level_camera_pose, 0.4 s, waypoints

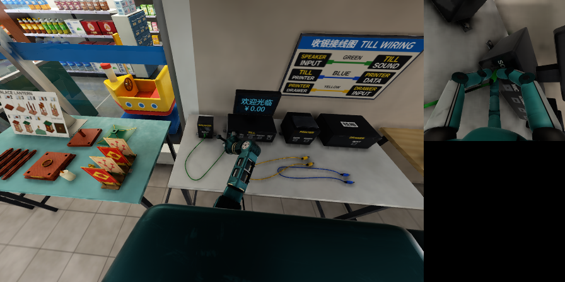R 120 624 546, 8 49 87, 88 -44 17, 12, tips 0 -14 151, 12 7 152, -12 7 152. Base. Head -85 50. Camera 1488, 0 77 64, 100 0 0
R530656387508549587588456517012t500500500i500500500m500500500 B500500500 E500500

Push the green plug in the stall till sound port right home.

R529652379508549587588456517017t500497500i502501499m497502499
